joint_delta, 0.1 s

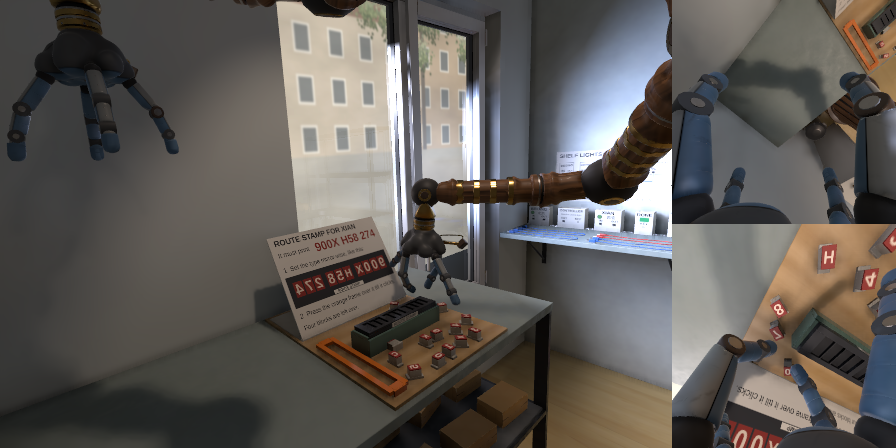R joints 65 61 -93 97 57 -86 -44, 686 -389 94, 11 0 -99, 23 97 3, 35, tips 0 -28 179, 146 0 157, 0 27 179, -146 0 157. L joints -31 108 84 79 -106 -98 40, 763 340 534, 0 0 -100, 0 -100 0, 195, tips 0 110 179, 110 0 179, 0 -110 179, -110 0 179. Torso joints 453. Base. Camera 43 412 483, 78 -60 -18, -62 -78 -8

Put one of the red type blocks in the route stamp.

R478487523440515464604500t500500500i500500500m500500500r500500500 L500500500500500500500500 B500500500
